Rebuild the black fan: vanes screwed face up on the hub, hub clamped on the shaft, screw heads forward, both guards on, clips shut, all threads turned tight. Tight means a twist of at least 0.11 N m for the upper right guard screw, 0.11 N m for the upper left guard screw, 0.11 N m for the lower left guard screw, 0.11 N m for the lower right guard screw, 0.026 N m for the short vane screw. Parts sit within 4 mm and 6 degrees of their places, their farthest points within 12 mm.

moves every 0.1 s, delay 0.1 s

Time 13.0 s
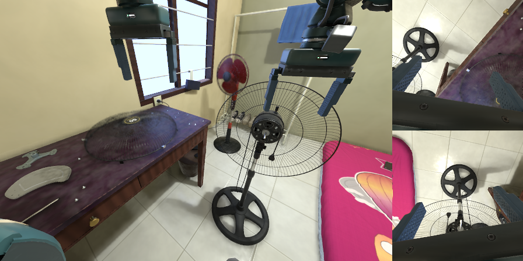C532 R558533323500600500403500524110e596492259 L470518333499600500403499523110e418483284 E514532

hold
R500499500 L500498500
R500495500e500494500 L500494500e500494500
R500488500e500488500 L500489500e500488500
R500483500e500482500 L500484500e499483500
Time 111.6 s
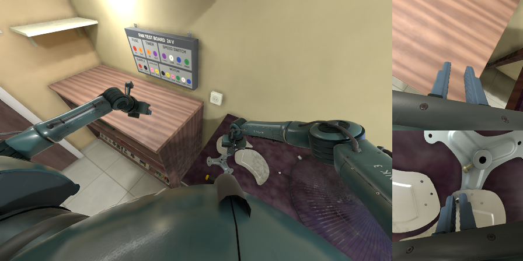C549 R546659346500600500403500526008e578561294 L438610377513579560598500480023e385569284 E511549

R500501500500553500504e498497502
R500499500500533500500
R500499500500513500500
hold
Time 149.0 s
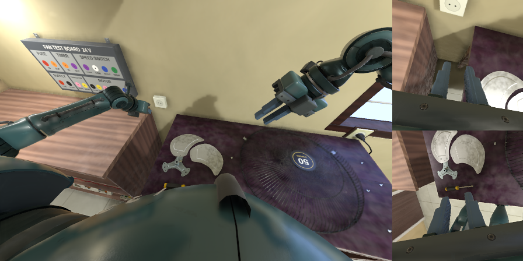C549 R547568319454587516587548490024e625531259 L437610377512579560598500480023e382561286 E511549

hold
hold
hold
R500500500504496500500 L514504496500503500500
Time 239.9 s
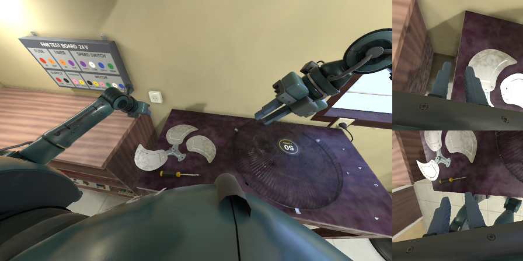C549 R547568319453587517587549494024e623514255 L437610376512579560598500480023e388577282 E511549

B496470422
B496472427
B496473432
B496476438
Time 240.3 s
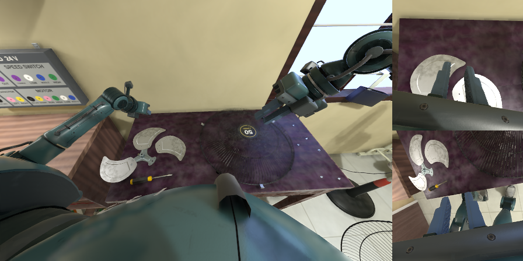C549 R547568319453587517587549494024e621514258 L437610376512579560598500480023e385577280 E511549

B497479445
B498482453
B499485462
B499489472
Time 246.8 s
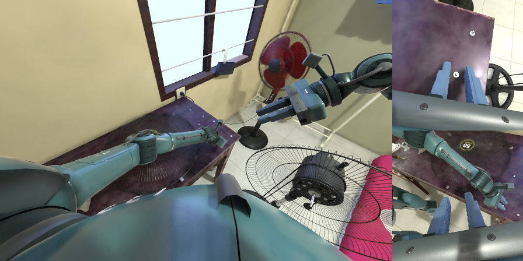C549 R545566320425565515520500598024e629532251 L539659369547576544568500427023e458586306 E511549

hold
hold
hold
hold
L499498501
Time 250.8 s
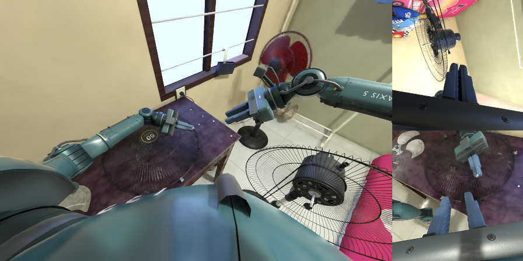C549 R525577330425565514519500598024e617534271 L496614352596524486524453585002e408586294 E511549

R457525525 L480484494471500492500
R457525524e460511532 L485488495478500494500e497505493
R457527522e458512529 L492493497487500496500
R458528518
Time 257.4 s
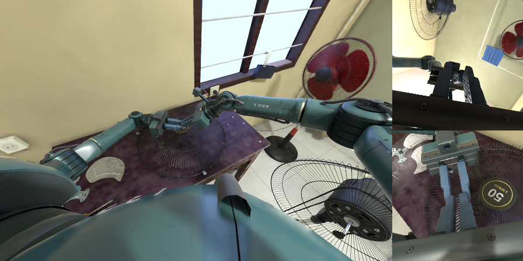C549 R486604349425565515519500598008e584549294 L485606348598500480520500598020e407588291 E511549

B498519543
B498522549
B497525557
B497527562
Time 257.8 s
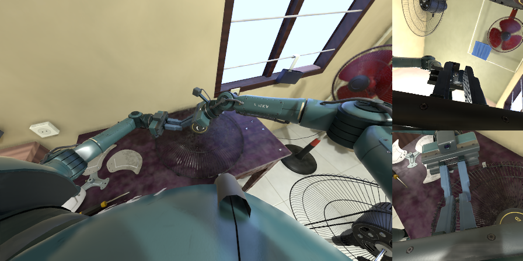C549 R486604349425565515519500598008e585549293 L485606348598500480520500598020e408588292 E511549

B497529568
B496531573
B496534578
B496535580
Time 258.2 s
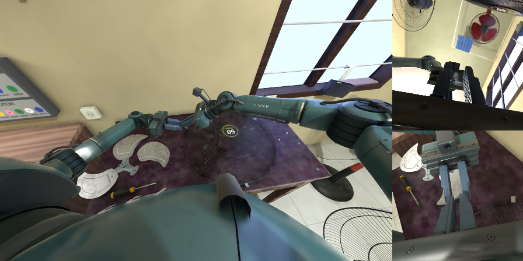C549 R486604349425565515519500598008e586549292 L485606348598500480520500598020e409588293 E511549

B495535582
B495536584
B495537585
B495537585
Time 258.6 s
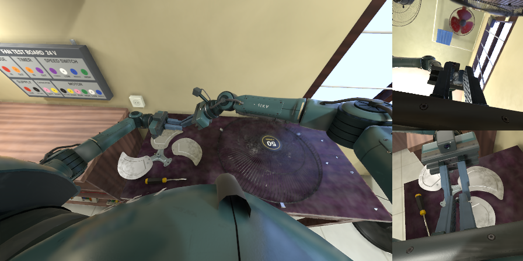C549 R486604349425565515519500598008e587549292 L485606348598500480520500598020e410588293 E511549

B495536583
B496535581
B496533578
B496532574
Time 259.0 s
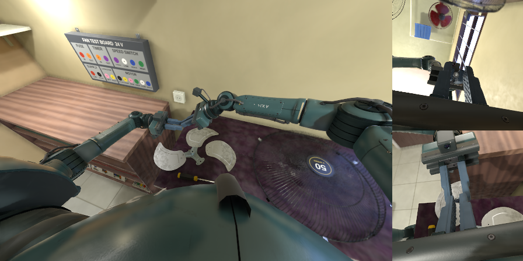C549 R486604349425565515519500598008e586549292 L485606348598500480520500598020e410588293 E511549

B496530569
B497527564
B497524558
B498522551
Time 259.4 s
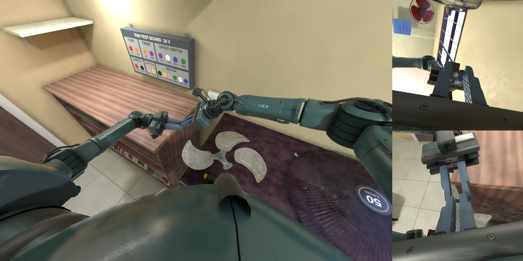C549 R486604349425565515519500598008e586549293 L485606348598500480520500598020e409588293 E511549

B499519543
B499516535
B499512527
B499508519
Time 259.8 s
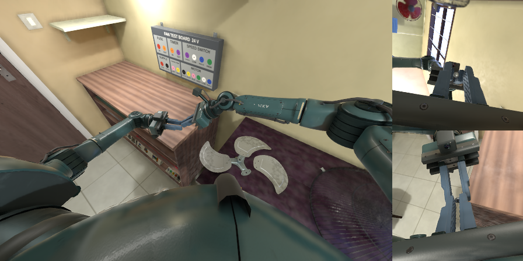C549 R486604349425565515519500598008e584549294 L485606348598500480520500598020e407588291 E511549

B500504510
hold
hold
hold
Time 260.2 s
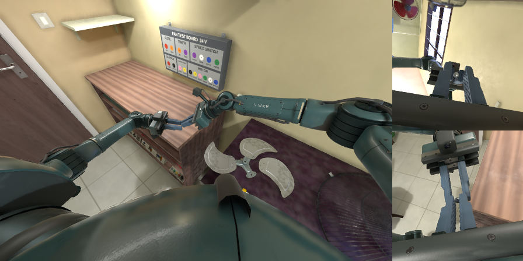C549 R486604349425565515519500598008e582549295 L485606348598500480520500598020e406588291 E511549

hold
hold
R509497499504497499500 L487500503500500500503e500502497
R520497498508492498500 L474500505502499501500e496501496
R531506498510487496500 L470502506511497504500e487495494
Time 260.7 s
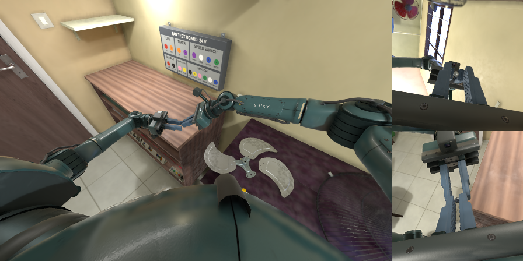C549 R487603349425565515518498598008e584548295 L483605349598500480520500598023e406588290 E511549

R537518497510482493500 L473503507521495508500
R541523498510479490500 L478504508527493512500
R541525497510476488500 L481504508530493513500
R541525497510475487500 L482504509531494515500
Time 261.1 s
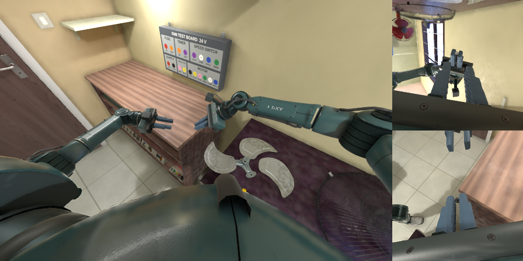C549 R502609348429570507493483598008e590553291 L472607352598514489515477596023e398585287 E511549

R542525498509476487500 L483504511531496516500
R543524499509476487500 L484504512530498517500
R543525498510475487500 L484504513529499519500
R542525498510475487500 L484503513528501520500e485483496
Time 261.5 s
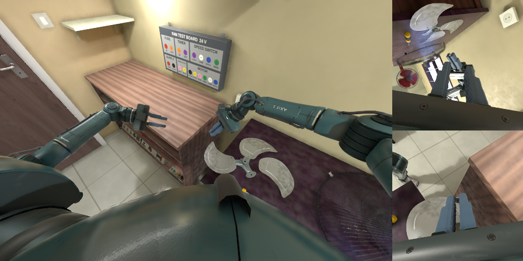C549 R518618347441581496460475588008e591554290 L465608355594535504517443581023e390580281 E511549

R543525499510476486500 L483502514528503521500
R543523500509476487500 L483502514526504522500
R543523500509475487500e502498499 L483503513524506524500
R543524500509475487500e502497500 L483503512521508525500
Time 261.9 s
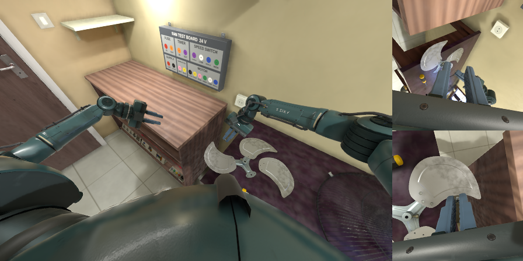C549 R538629347463592490424476561008e592555290 L457610362578558523543423548023e385574280 E511549

R543523501510476487500 L483502513520509527500
R543522502510476487500 L482502513518509528500
R542523502510476487500 L482502512518510528500
R536527501508477489500 L481501513517511529500
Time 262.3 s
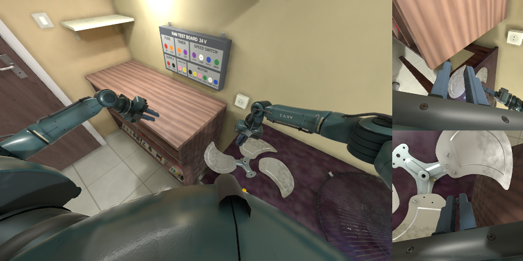C549 R556639347484599493405486527008e594554289 L450610367556575535575436518023e383568282 E511549

R528531501506479491500 L481501513517511529500e500490507
R516531501503484494500 L481500514517510529500e499491505
R505527500502489496500 L482500513517510528500
R500517499501494498500 L484499511515509524500
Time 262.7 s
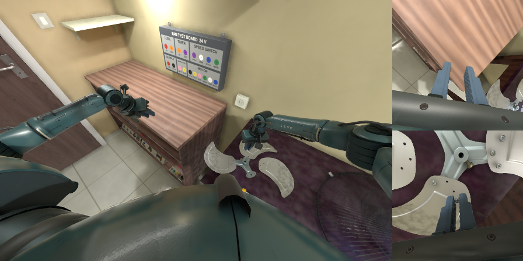C549 R568651347498600500400498496008e594559288 L442611373529582549595471492023e383565285 E511549

L488499508511507518500
L493499505506503510500
hold
hold
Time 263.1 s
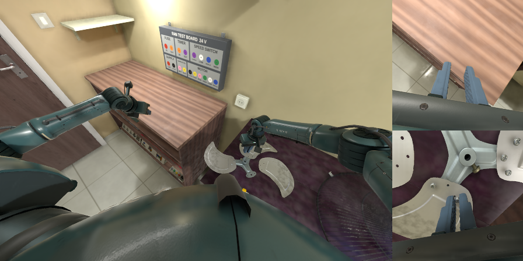C549 R569656347500600500400500491008e592561288 L437610376512579560598500480023e383564285 E511549

hold
R502505501
R505509502
R504507501
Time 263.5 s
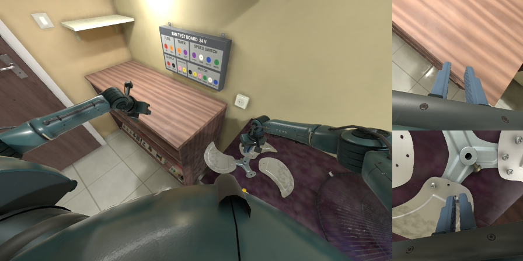C549 R569656347500600500400500491008e592562288 L437610376512579560598500481023e383564285 E511549

hold
hold
R500502500
R500504501
R500504501
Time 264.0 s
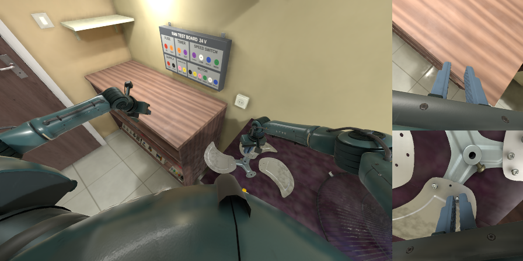C549 R570658348500600500400500491008e591563288 L437610376512579560598500481023e383564285 E511549

R500503501500504500500
R500502500500522500500
R500502499499543500500
R500502499499554500500
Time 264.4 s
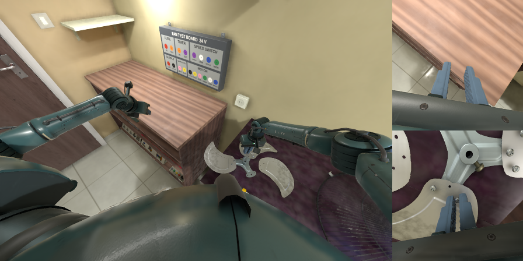C549 R570659348500600500400500504008e590564288 L437610376512579560598500481023e383564285 E511549

R500502500500556499500
R500502500500557499500
R500502499500553500500
R500502499500534500500
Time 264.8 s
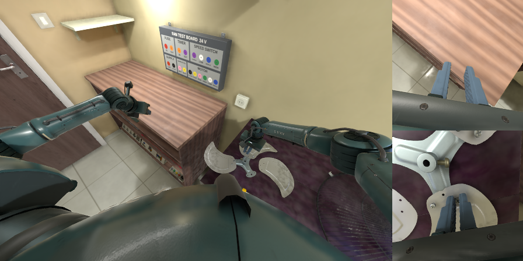C549 R570659348501600500425500567008e590564288 L437610376512579560598500481023e383564285 E511549

hold
hold
hold
R500503499499522500500
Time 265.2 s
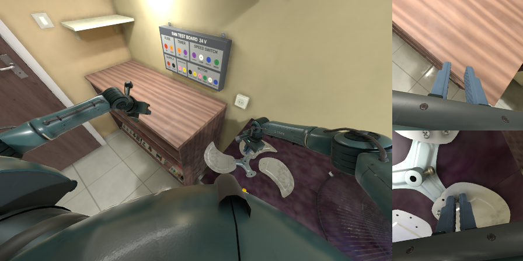C549 R570659348501600500457500590008e590564288 L437610376512579560598500481023e383564285 E511549

R500503499499544500500
R500503499500555500500e498498502
R500503499500555500500
R500503499500555500500
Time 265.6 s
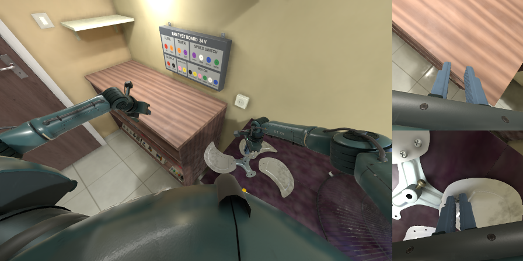C549 R570659348501600500507500600008e589564289 L437610376512579560598500481023e383564285 E511549

R500503499500556500500
R500503499500556500500
R500503499499556500500
R500503499499556500500
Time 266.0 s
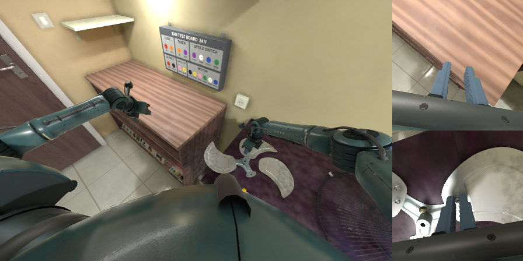C549 R570659348501600500576499565008e589563289 L437610376512579560598500481023e383564285 E511549

R500503499500555500500
R500503499500555500500
R500503499500556500500
R500503499500556500500
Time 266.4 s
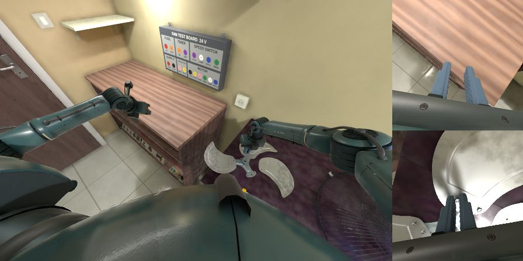C549 R570659348501600500600499491008e589563289 L437610376512579560598500481023e383564285 E511549

R500503499500556500500e498498502
R500503499500556500500
R500503499500555500500
R500503499500555500500
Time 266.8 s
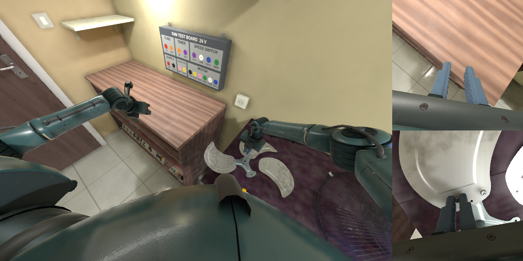C549 R570659348501600500563500422008e589562289 L437610376512579560598500481023e383564285 E511549

R500503499500555500500
R500503499500556500500
R500503499500556501500
R500503499500556501500
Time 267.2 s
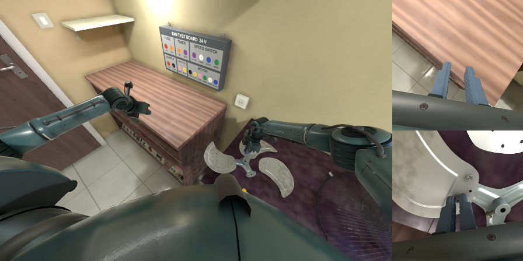C549 R570659348501600500488500401008e588562290 L437610376512579560598500481023e383564285 E511549

R500503499500551500500
R500503499499533500500
R500503499499514500500
R500503499500503500500
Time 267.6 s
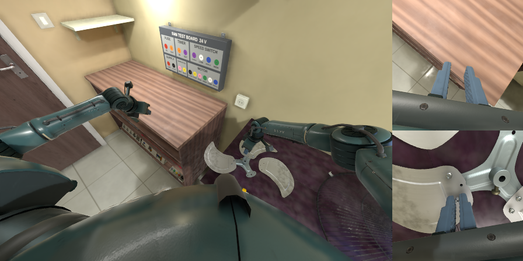C549 R570659348500600500429500430008e588561290 L437610376512579560598500481023e383564285 E511549

hold
hold
R500500499
R500498499
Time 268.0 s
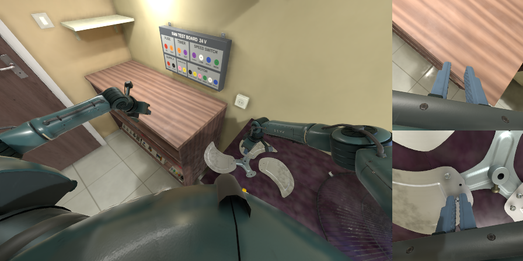C549 R570659348500600500427500432008e589561290 L437610376512579560598500481023e383564285 E511549

hold
R500498500
hold
hold
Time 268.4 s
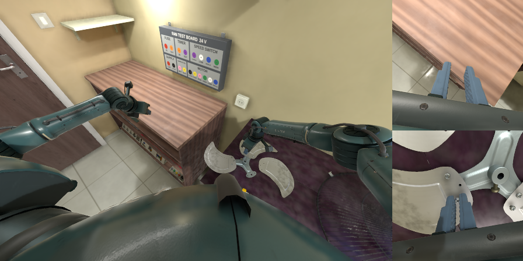C549 R570659348500600500427500432008e589561290 L437610376512579560598500481023e383564285 E511549

hold
R500500500
R500501500500500500505
hold
R500500500
hold
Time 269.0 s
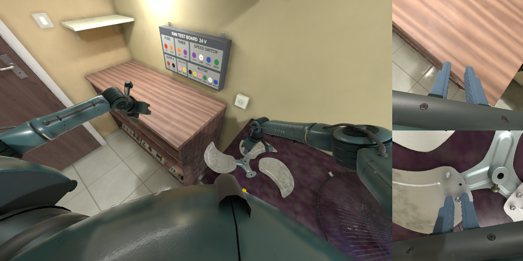C549 R570659348500600500427500432013e589561290 L437610376512579560598500481023e383564285 E511549

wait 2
R500486499500499500511
R499470498500497500500
R497455496502486502500e523463497
R493450492504474504500
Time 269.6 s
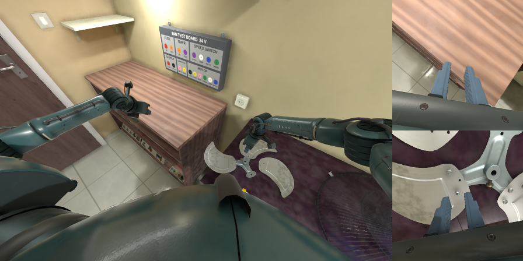C549 R570650347500600501430500429024e592556289 L437610376512579560598500481023e383564285 E511549

R490447488507467504500
R487448484510464503500
R486449483510464503500
R485449482510464503500
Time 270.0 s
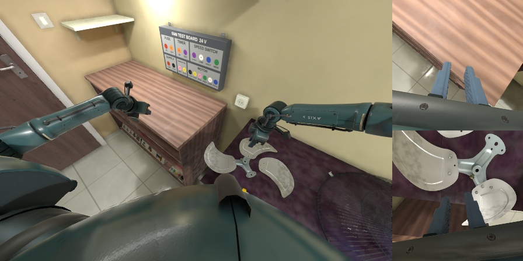C549 R565628342493599511471508405024e605539283 L437610376512579560598500481023e383564285 E511549

R484449482510464503500
R484449481510464503500
R485449481510464503500
R485450481510464503500e515483477
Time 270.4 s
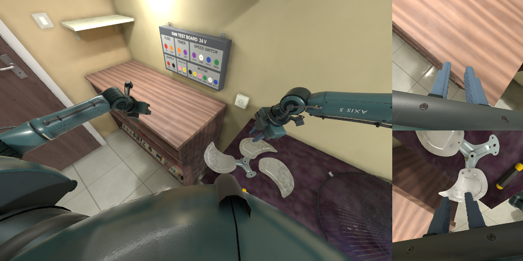C549 R559606334481596519522523405024e615529273 L437610376512579560598500481023e383564285 E511549

R485450482510464502500
R484449481510464502500
R484449480510464503500
R485450481510464503500
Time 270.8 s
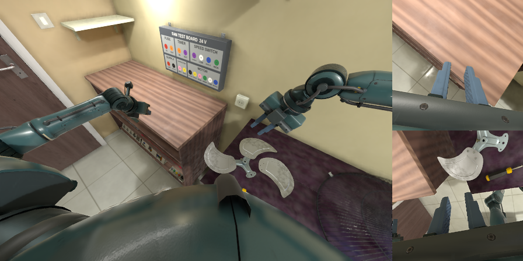C549 R552585326467593520565537433024e621524263 L437611376512579560598500481023e383564285 E511549

R488458484508470502500
R491469488506478502500
R495484493503488502500
R498495498501495501500
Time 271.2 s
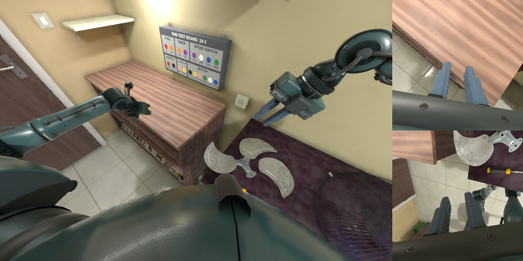C549 R548570320459590515583544465024e623521259 L437611376512579560598500481023e383564285 E511549

hold
hold
hold
B500499496
B500497490
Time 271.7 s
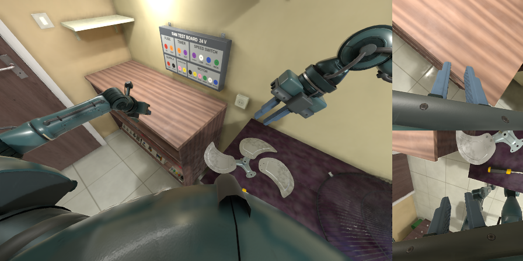C549 R547568320457589514584545469024e623522259 L437611376512579560598500481023e383564285 E511549

B500495483
B500493476
B499490469
B499488462
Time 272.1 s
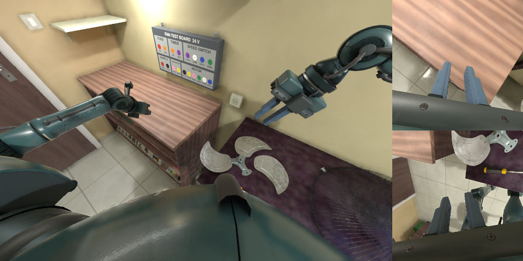C549 R547568320457589514584545469024e623522259 L437611376512579560598500481023e383564285 E511549

B499487456
B499486449
B499484444
B499482439
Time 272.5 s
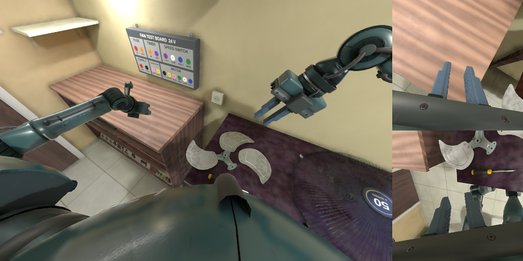C549 R547568320457589514584545469024e623522259 L437611376512579560598500481023e383564285 E511549

B499480434
B498479428
B498478425
B498477422
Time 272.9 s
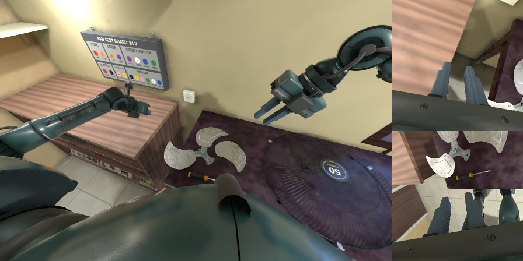C549 R547568320457589514584545469024e623522259 L437611376512579560598500481023e383564285 E511549

B498476419
B498475417
B498475416
B497475413
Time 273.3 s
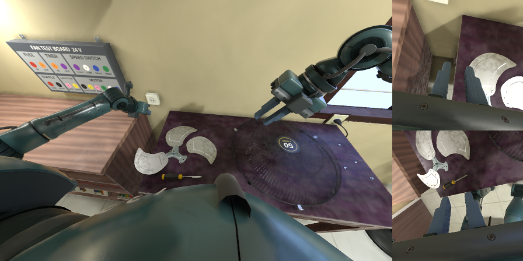C549 R547568320457589514584545469024e623522259 L437611376512579560598500481023e383564285 E511549

B497475414
B498475414
B498475414
B498475416
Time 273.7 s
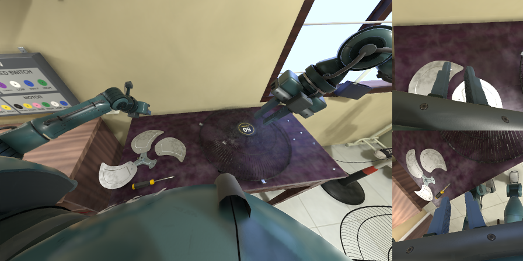C549 R547568320457589514584545469024e624522259 L437611376512579560598500481023e383564285 E511549

B498476418
B498476420
B498477423
B498478427
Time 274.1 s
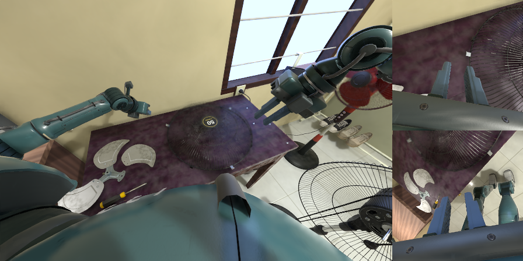C549 R547568320457589514584545469024e623522259 L437611376512579560598500481023e383564285 E511549

B498480431
B498482437
B499483441
B499484447
